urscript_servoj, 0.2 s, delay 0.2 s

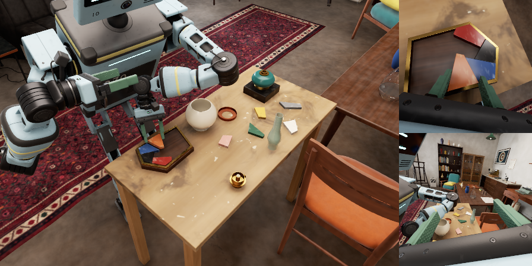R joints 90 40 -14 104 -56 73 -44, 470 -167 1260, 4 100 -7, 94 -2 34, 110. L joints 113 6 -109 135 -136 92 112, 319 -27 834, 47 -18 -86, -37 -93 0, 55. Torso joints 386. Base. Camera 1126 -442 1725, -56 45 -70, 62 78 0
servoj([1.5681, 0.6940, -0.2359, 1.8207, -0.9857, 1.2747, -0.7737]) # right
rq_move(0) # right
servoj([1.9667, 0.0985, -1.9017, 2.3505, -2.3807, 1.5990, 1.9506]) # left
rq_move(127) # left
set_torso([0.386])
set_base([0.000, 0.000, 0.0000])

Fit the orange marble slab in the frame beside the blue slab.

servoj([1.9531, 0.0983, -1.9193, 2.3406, -2.4033, 1.5922, 1.9507]) # left
rq_move(150) # left
